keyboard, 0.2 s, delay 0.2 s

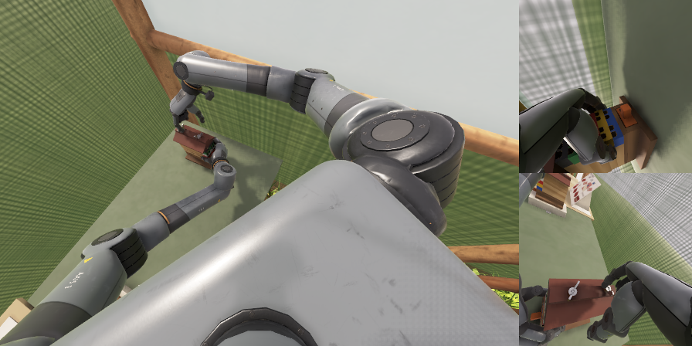R -272 534 460, 1 100 0, -91 1 -42, 48, tips 17 0 124, 27 84 126, 6 44 75, -13 40 67. L -227 666 411, -80 46 38, -43 0 -90, 51, tips 10 -11 123, 26 -77 125, 6 -80 124, -15 -78 121. Base. Camera 728, 0 91 42, 100 0 0

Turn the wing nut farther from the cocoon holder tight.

R> d5 w15 z5 index 0 1 0 L> a1 f1 s1 x15 B 0 0 0.1
